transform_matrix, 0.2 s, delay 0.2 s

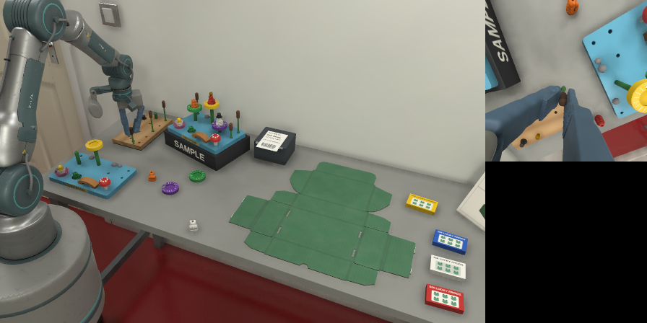R 562 88 101, 1 0 -100, -72 69 -1, 11. Base. Camera -438 -874 901, 73 37 -57, 45 -89 -1
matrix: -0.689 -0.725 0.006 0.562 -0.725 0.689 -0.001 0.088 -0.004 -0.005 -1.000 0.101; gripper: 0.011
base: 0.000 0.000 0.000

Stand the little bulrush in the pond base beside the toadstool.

matrix: -0.692 -0.721 -0.007 0.466 -0.721 0.692 0.004 0.050 0.002 0.008 -1.000 0.104; gripper: 0.000
